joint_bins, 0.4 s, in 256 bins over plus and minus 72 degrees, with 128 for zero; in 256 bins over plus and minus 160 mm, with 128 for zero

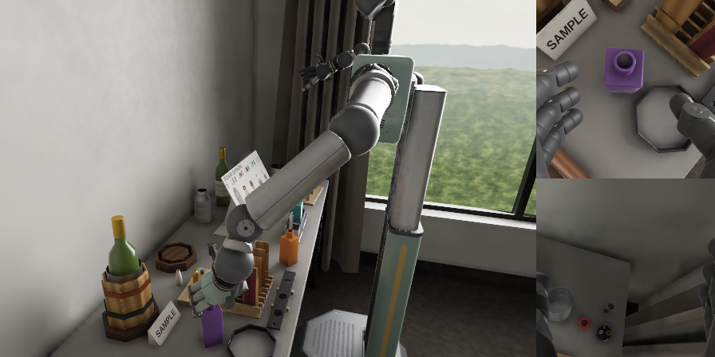R joints 103 132 -69 141 -58 2 171, 379 -522 1373, 86 -9 -50, 14 -90 41, 126, tips 0 -75 145, 23 74 147, 0 74 147, -23 74 147. L joints 32 84 -73 60 -35 47 117, 390 644 955, 36 -45 -82, -78 -62 0, 76, tips 0 48 145, 23 -46 147, 0 -46 147, -23 -46 147. Torso joints 916. Base. Camera 121 1274 1533, 22 -91 -36, -97 -24 3

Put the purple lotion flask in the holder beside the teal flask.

128 128 128 128 128 128 128 255 128 128 128 128 128 128 128 128 128 128 128 128 128 125 128 126 128 127 128 145 128 126 128 128 129 128 128 129 128 128 128 128 128 128 128 128
